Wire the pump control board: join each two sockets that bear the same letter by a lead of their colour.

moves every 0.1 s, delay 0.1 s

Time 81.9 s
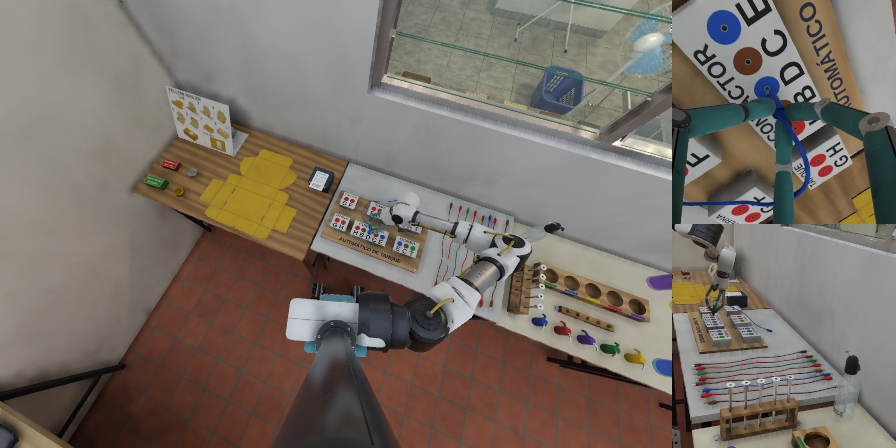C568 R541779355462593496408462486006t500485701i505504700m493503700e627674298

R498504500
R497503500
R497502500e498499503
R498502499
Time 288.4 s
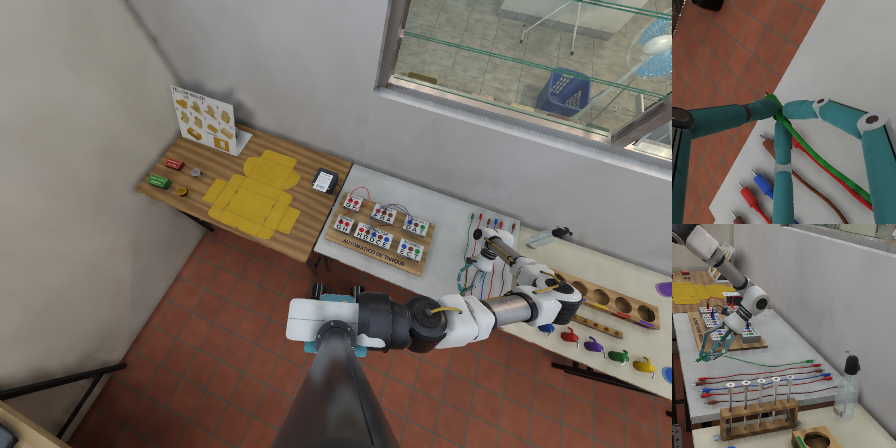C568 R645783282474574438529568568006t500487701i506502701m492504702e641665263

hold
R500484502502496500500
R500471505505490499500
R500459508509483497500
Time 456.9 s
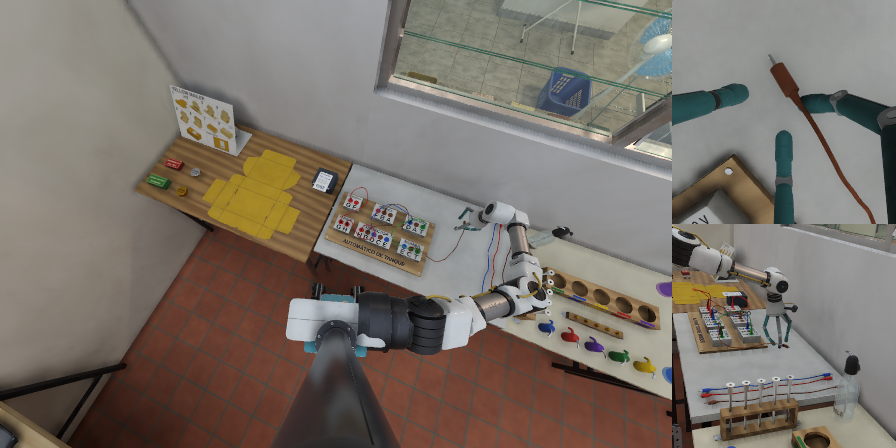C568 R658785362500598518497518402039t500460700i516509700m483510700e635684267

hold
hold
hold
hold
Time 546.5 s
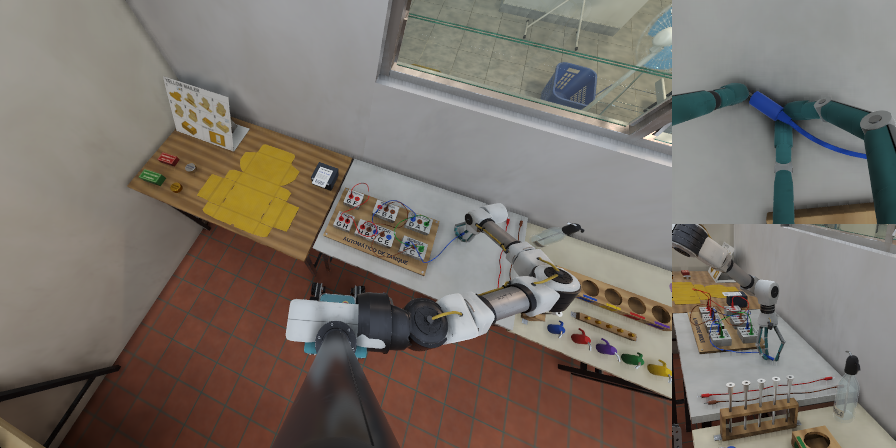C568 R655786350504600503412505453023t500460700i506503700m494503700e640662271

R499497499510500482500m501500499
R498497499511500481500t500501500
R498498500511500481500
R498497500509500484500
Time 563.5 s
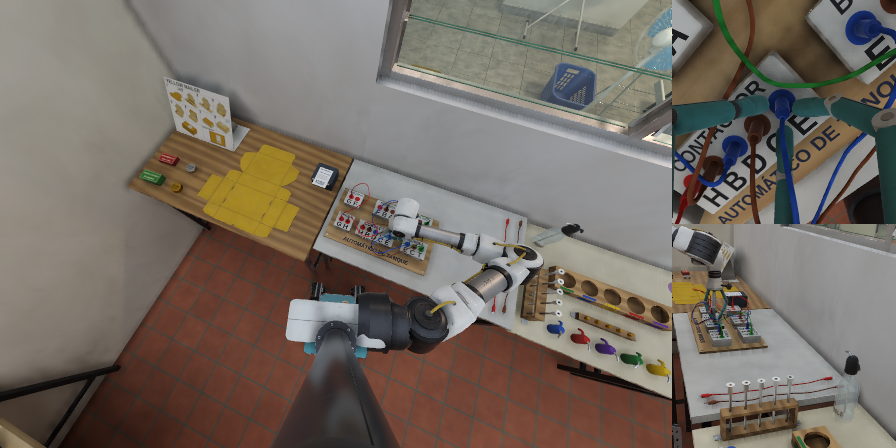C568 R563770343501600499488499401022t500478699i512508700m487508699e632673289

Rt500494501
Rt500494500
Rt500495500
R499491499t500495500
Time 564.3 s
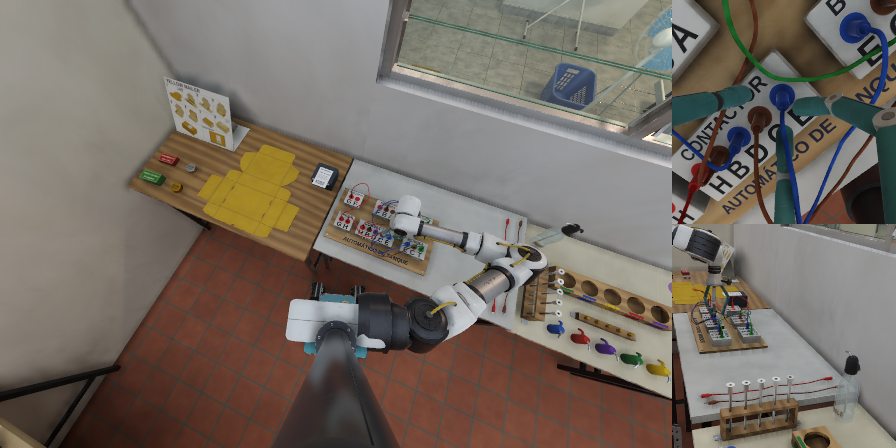C568 R562762343500600500488500401033t500462700i513508700m487508699e632671289

R499429501
R499426504
R500426507500501500500e503469501
R507429507500506500500e504471496
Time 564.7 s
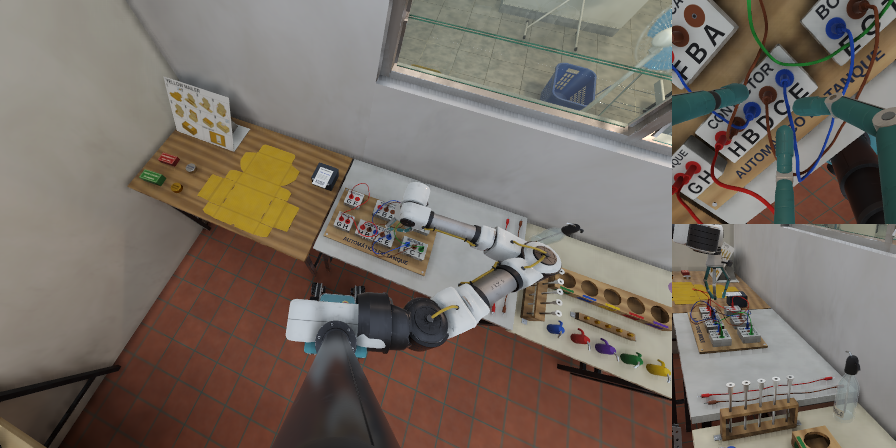C568 R563740344500600500488500401034t500460700i513508700m487508699e634663288

R519435503500516500500
R534450493500526500500
R548472483500534500500
R558491474500538500500
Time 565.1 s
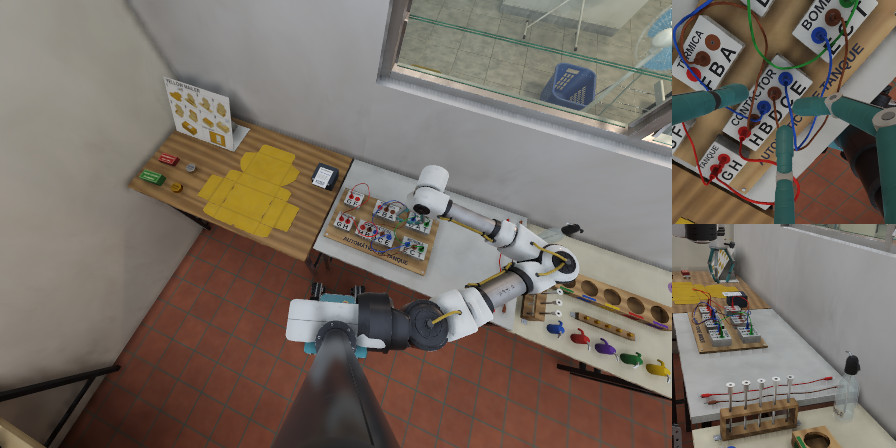C568 R570721345500600501469501405034t500460700i513508700m487508699e636654284

R562502469500540500500
R563508465500541500500
R561509462500541499500
R560510460500541499500
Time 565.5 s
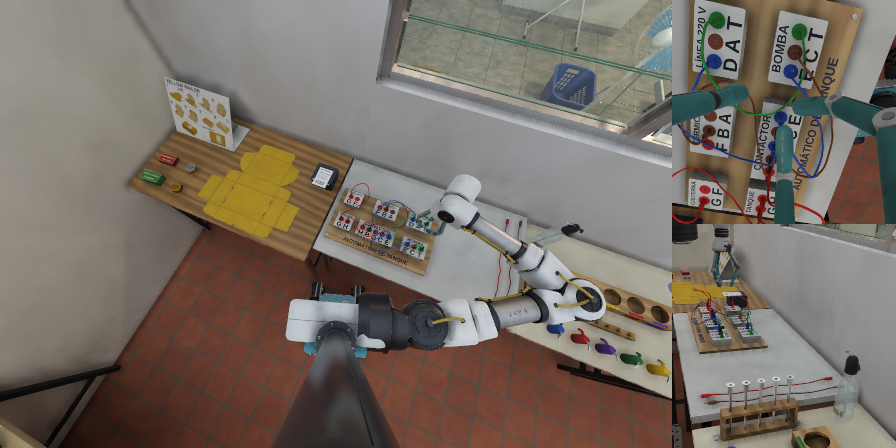C568 R590722336500600501430500428034t500460700i513508700m487508699e642653263

R559510458500541499500
R558510457500541499500e496495429
R557510455500541499500e491496431
R554510454500541499500
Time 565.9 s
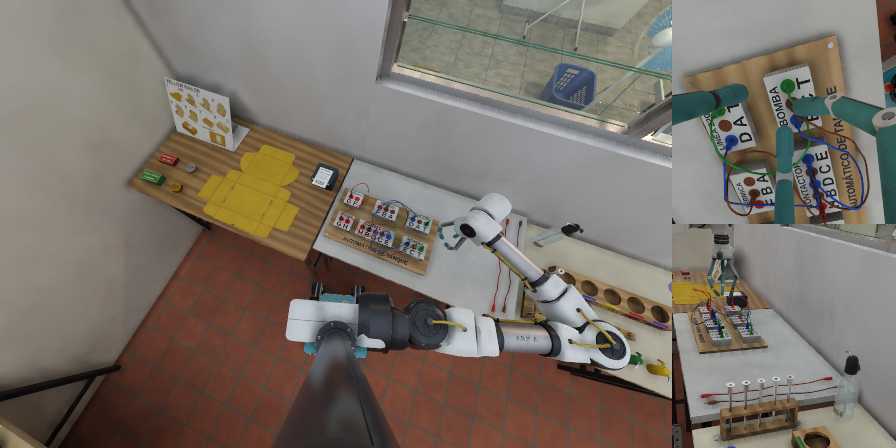C568 R610725323501600500405501468034t500460700i513508700m487508699e643651239

R552510452500541499500
R549510450500542499500
R546510449499542499500e480492444
R543510449499542499500e479494449
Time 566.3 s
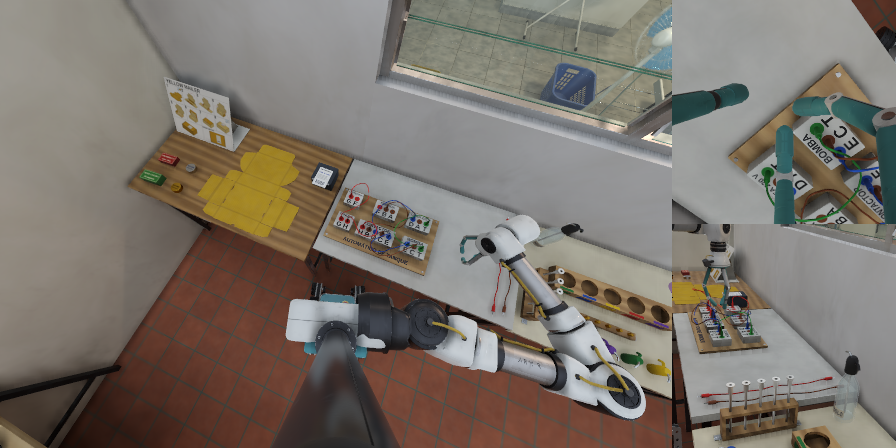C568 R628729308501600500401501515034t500460700i513508700m487508699e638649219

R542510450499541499500e479495455
R543510453500541499500e480496461
R545510456499541499500e483497468
R548512459499542499500e487498478
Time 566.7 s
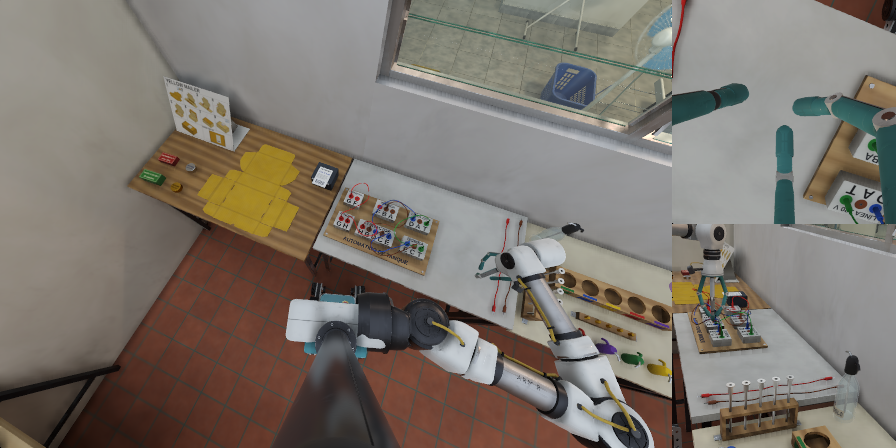C568 R643733292501600499419502558034t500460700i513508700m487508699e631647203

R550515461499542499500e490500484
R552518462499542499500e493500489
R551523464499542499500e496504493
R549529466499541499500
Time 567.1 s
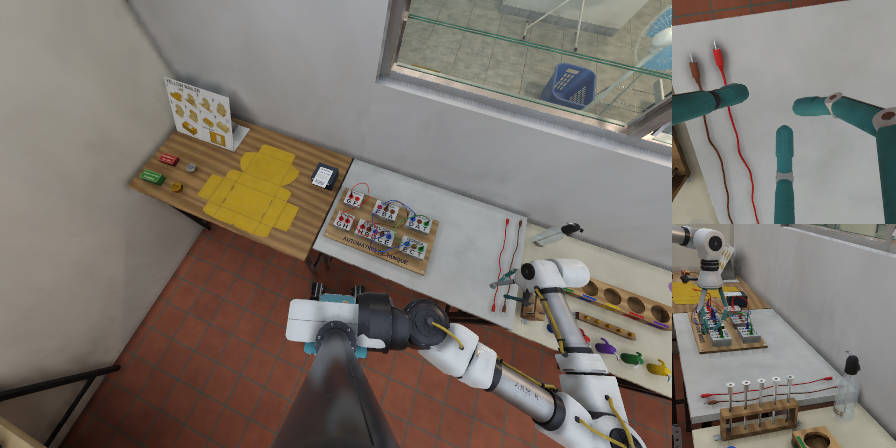C568 R660739279501600498455502589034t500460700i513508700m487508699e627647196

R545536469500541499500
R540544472499541499500
R533551477499542499500e510511515
R525557483499538499500e513515520
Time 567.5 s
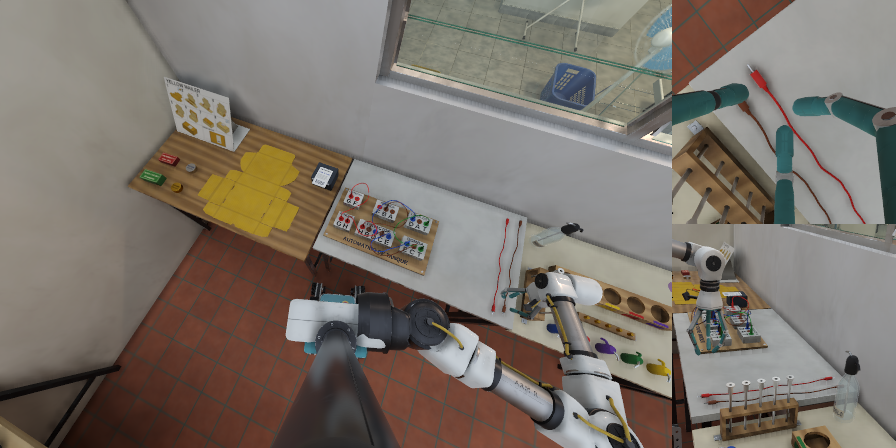C568 R674752269499600497501503600034t500460700i513508700m487508699e627648196

R516562489500532499500e515517524
R509559493500522499500e515514526
R503552496500513499500
R500537498
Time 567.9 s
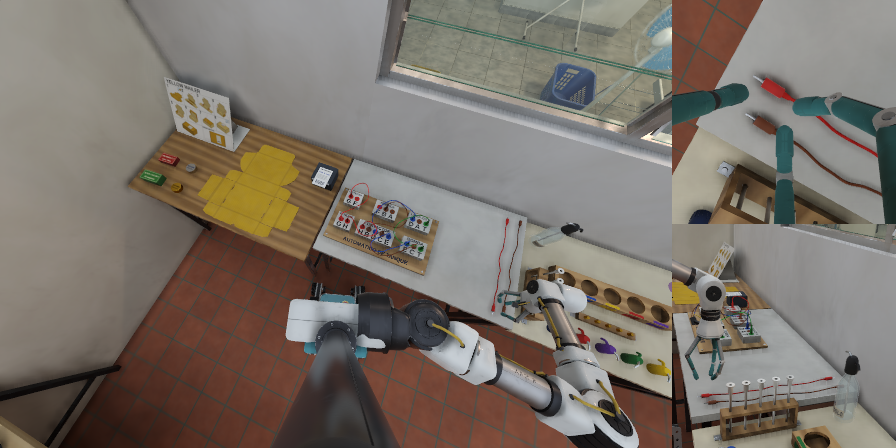C568 R680772265498600497535504594034t500460700i513508700m487508699e631652202

R499520500
hold
hold
hold
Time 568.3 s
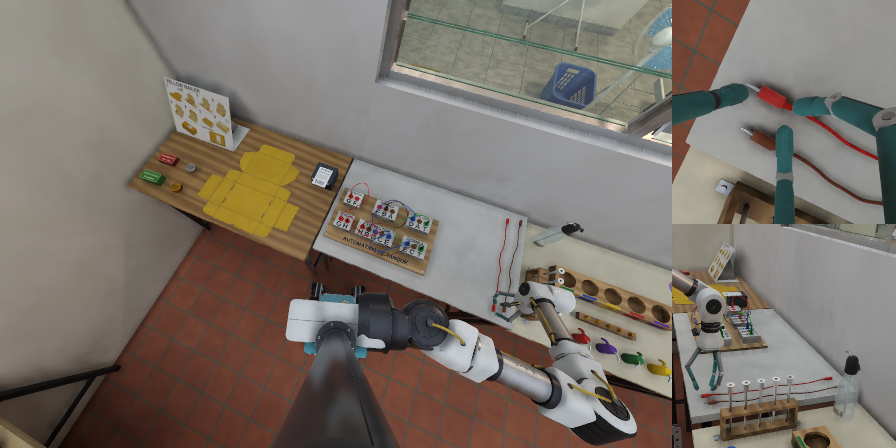C568 R680779265498600497538504593034t500460700i513508700m487508699e633653207

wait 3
R498498501
hold
hold
R498504500
R499510500
R499514500499500500500
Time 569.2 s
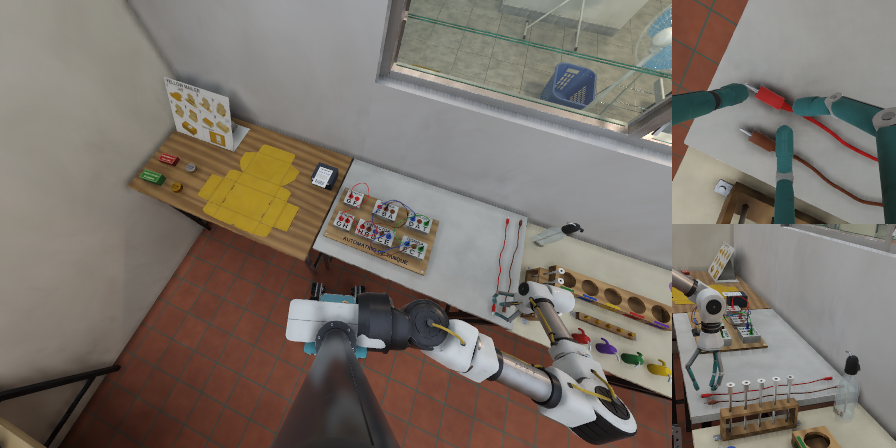C568 R680780265498600497537504593034t500460700i513508700m487508699e633653207

R500515501
R499513501
R499510501e504508511
Re503506508
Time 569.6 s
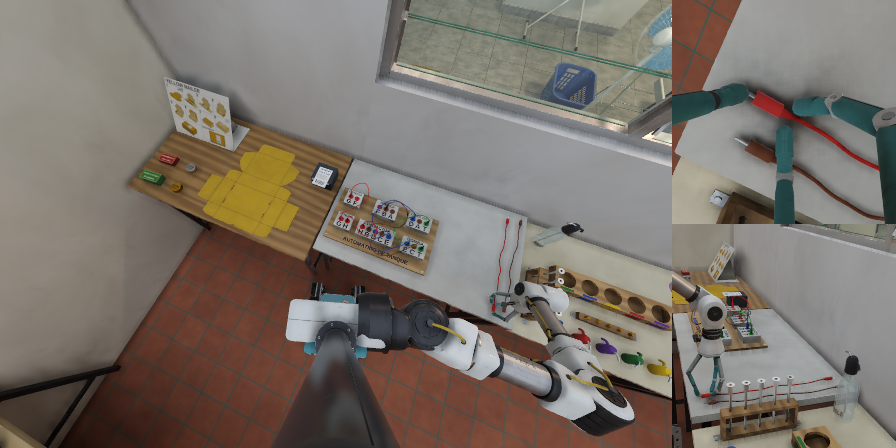C568 R680785265498600496537504593034t500460700i513508700m487508699e635654210

hold
hold
Rt500500499
hold
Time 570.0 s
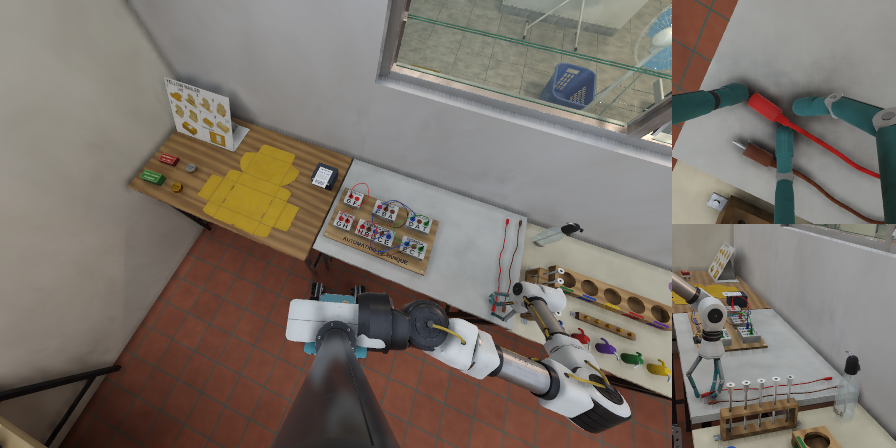C568 R680787265498600496537504593034t500460700i513508700m487508699e635656211

hold
hold
Rt500500501
Ri497498501m503498501
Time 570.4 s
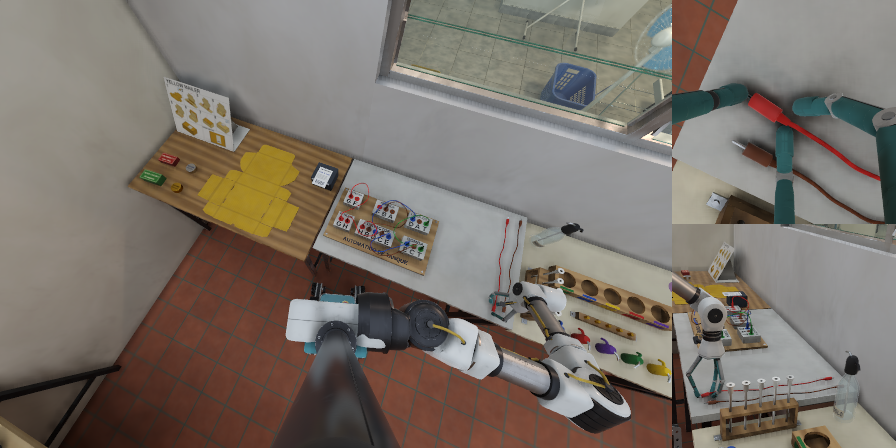C568 R680787265498600496537504593034t500460699i513508700m487508699e635656211

Rt500501502
Rt500502501i496498500
Ri495497499m504497500
Rt500502499m504497500
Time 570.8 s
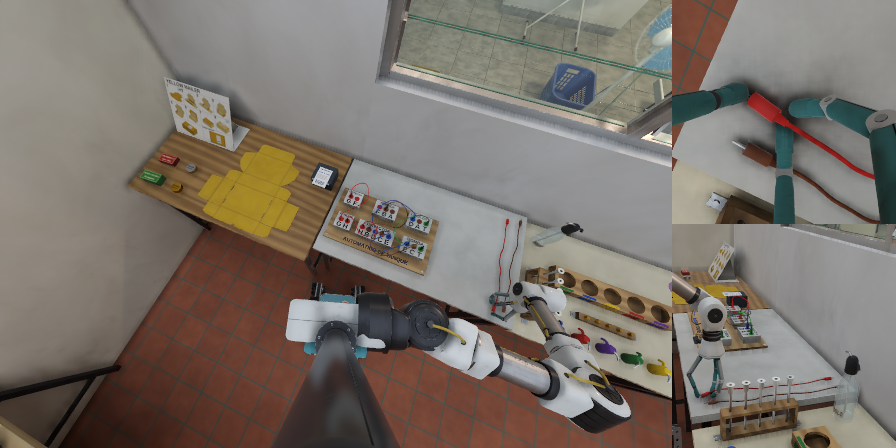C568 R680787265498600496537504593029t500460701i509506700m490506700e635656211

Rt500499498m504497499
hold
Rt500497499
Rt500499500
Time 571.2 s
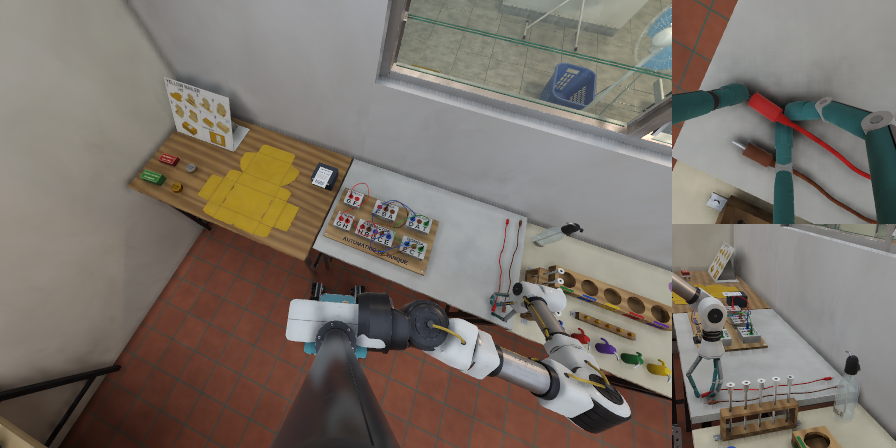C568 R680787265498600496537504593023t500460699i506504700m494503699e635656211

Rt500500501
Rt500501501
hold
Rt500502500
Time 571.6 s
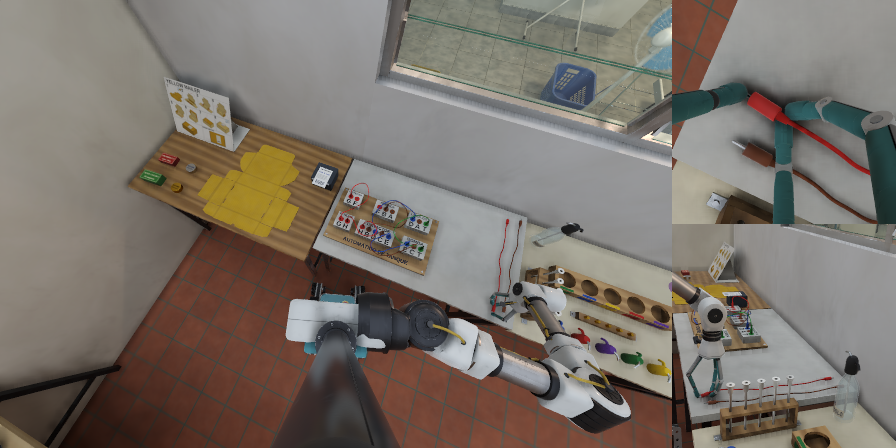C568 R680787265498600496537504593024t500459700i506504700m494503699e635656211

Rt500502500
R499499500499500500500t500503500
R499498501493500503500t500502500
R500498503486500506500
R501497506480500508500t500499500
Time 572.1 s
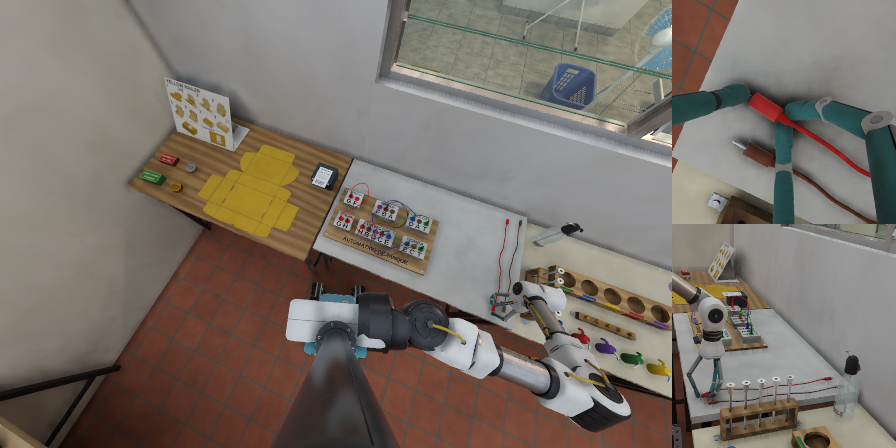C568 R680787265498600494538506592022t500461700i506504700m494503699e636656213

R501497507477500509500e520501578
R501497506477500509500t500498500e517504585
R500498506477500509500t500499500e510511589
R499499506477500510500e503521591
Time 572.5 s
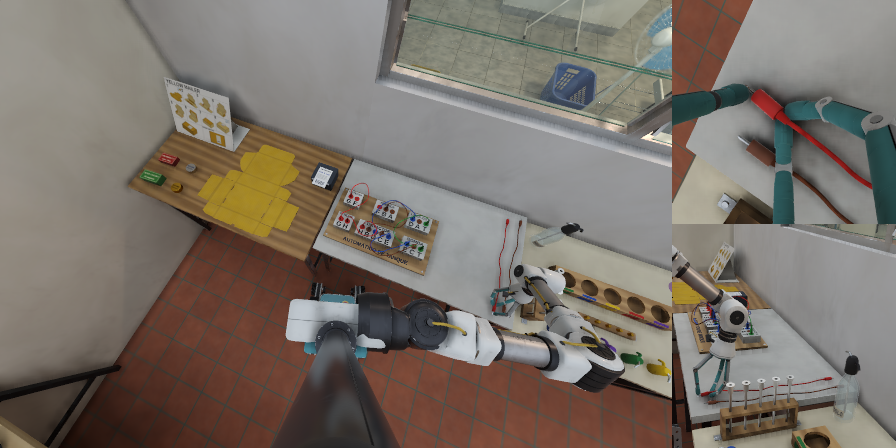C568 R681786265489595471536531588023t500460700i506504700m494503699e641656233

R499499506477500510500e496531591
R498499505476500509500
R498499505478500509500
R497499504484500506500
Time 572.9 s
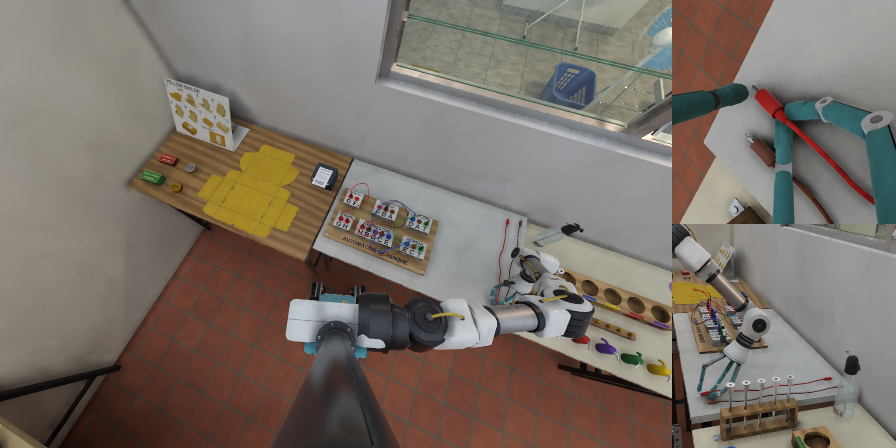C568 R681786265479582448531557576023t500460700i506504700m494503699e641663259

hold
hold
R496496497
hold
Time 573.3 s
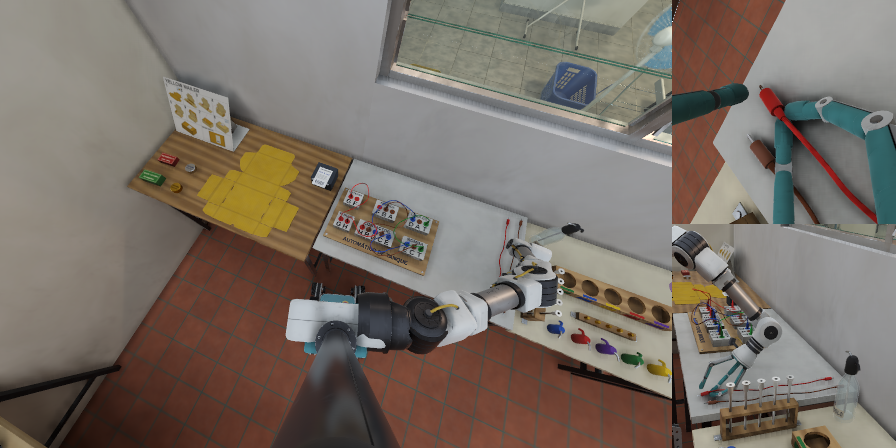C568 R680786265474573437528568568023t500460700i506504700m494503699e637672273

hold
hold
hold
hold
